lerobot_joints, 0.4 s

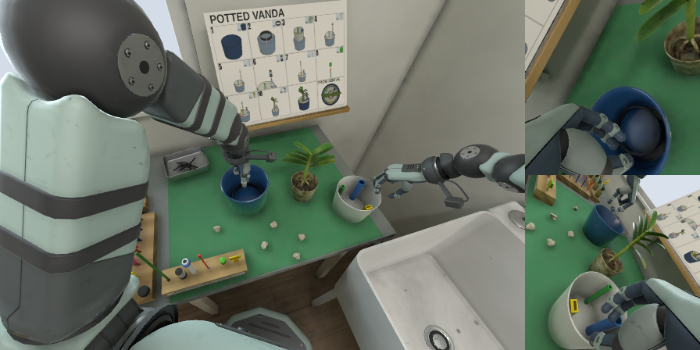R joints 131 28 2 86 -26 -41 -73, 536 -234 950, -3 3 -100, 32 95 2, 23, tips 12 22 105, 20 58 105, 5 57 105, -8 34 56. L joints 148 -7 6 114 5 -18 23, 472 162 952, -34 -9 -94, -90 -27 35, 14, tips 13 -26 104, 20 -52 106, 6 -53 105, -8 -34 56. Torso joints 718. Base. Head 15 51. Camera 128 18 1445, 60 16 -78, 25 -97 0
{"right_j1.pos": 130.8, "right_j2.pos": 27.7, "right_j3.pos": 2.0, "right_j4.pos": 86.2, "right_j5.pos": -25.5, "right_j6.pos": -41.4, "right_j7.pos": -73.4, "right_grip.pos": 29, "right_thumb_x.pos": 12.3, "right_thumb_y.pos": 21.7, "right_thumb_z.pos": 104.6, "right_index_x.pos": 20.2, "right_index_y.pos": 57.6, "right_index_z.pos": 105.4, "right_middle_x.pos": 5.1, "right_middle_y.pos": 57.2, "right_middle_z.pos": 105.3, "right_ring_x.pos": -8.4, "right_ring_y.pos": 34.1, "right_ring_z.pos": 55.8, "left_j1.pos": 147.6, "left_j2.pos": -6.6, "left_j3.pos": 5.6, "left_j4.pos": 113.8, "left_j5.pos": 5.0, "left_j6.pos": -18.0, "left_j7.pos": 22.8, "left_grip.pos": 17, "left_thumb_x.pos": 12.6, "left_thumb_y.pos": -25.6, "left_thumb_z.pos": 104.4, "left_index_x.pos": 20.3, "left_index_y.pos": -52.0, "left_index_z.pos": 105.8, "left_middle_x.pos": 5.5, "left_middle_y.pos": -52.5, "left_middle_z.pos": 105.1, "left_ring_x.pos": -8.1, "left_ring_y.pos": -33.9, "left_ring_z.pos": 55.5, "t1.pos": 717.9, "forward.pos": 0.0, "left.pos": 0.0, "turn_left.pos": 0.0, "pan.pos": 14.6, "tilt.pos": 51.3}

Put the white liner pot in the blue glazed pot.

{"right_j1.pos": 126.6, "right_j2.pos": 26.3, "right_j3.pos": 0.9, "right_j4.pos": 84.4, "right_j5.pos": -27.3, "right_j6.pos": -40.3, "right_j7.pos": -78.7, "right_grip.pos": 29, "right_thumb_x.pos": 12.4, "right_thumb_y.pos": 21.3, "right_thumb_z.pos": 104.7, "right_index_x.pos": 19.7, "right_index_y.pos": 57.9, "right_index_z.pos": 105.1, "right_middle_x.pos": 5.4, "right_middle_y.pos": 57.8, "right_middle_z.pos": 105.3, "right_ring_x.pos": -8.4, "right_ring_y.pos": 34.2, "right_ring_z.pos": 55.2, "left_j1.pos": 147.7, "left_j2.pos": -6.6, "left_j3.pos": 5.6, "left_j4.pos": 113.9, "left_j5.pos": 5.0, "left_j6.pos": -17.9, "left_j7.pos": 22.8, "left_grip.pos": 17, "left_thumb_x.pos": 12.6, "left_thumb_y.pos": -25.8, "left_thumb_z.pos": 104.7, "left_index_x.pos": 20.3, "left_index_y.pos": -52.1, "left_index_z.pos": 105.8, "left_middle_x.pos": 5.5, "left_middle_y.pos": -52.0, "left_middle_z.pos": 105.4, "left_ring_x.pos": -8.1, "left_ring_y.pos": -34.1, "left_ring_z.pos": 54.8, "t1.pos": 717.9, "forward.pos": -0.1, "left.pos": 0.0, "turn_left.pos": 0.0, "pan.pos": 14.6, "tilt.pos": 51.3}
